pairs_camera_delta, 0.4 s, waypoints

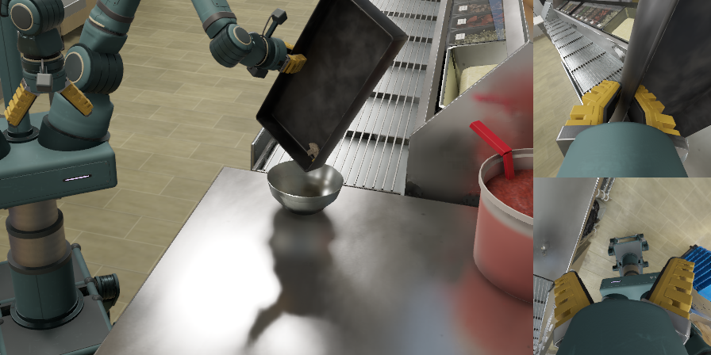R -386 -104 1261, -3 87 49, -90 19 -39, 87. L 63 -267 1577, 69 0 72, 52 69 -50, 2. Camera 885, 3 -87 -49

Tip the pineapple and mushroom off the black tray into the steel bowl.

R: position x=+0 y=+0 z=+0 | L: position x=-15 y=+5 z=+17 rotation rx=+12.2 ry=+1.5 rz=-11.8 grip=-2
